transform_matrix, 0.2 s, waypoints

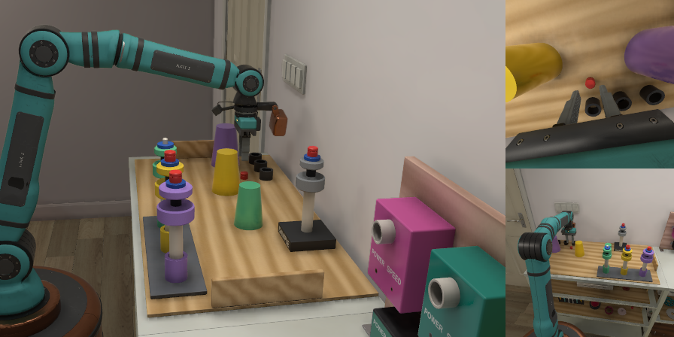R 628 388 907, -1 -1 -100, -50 86 0, 36. Base. Camera 1163 -1150 1436, -29 90 -33, 95 32 4
matrix: -0.864 -0.504 -0.006 0.628 -0.504 0.864 -0.009 0.388 0.010 -0.005 -1.000 0.907; gripper: 0.036
base: 0.000 0.000 0.000

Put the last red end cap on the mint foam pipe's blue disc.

matrix: -0.864 -0.504 0.000 0.631 -0.504 0.864 -0.002 0.391 0.000 -0.002 -1.000 0.888
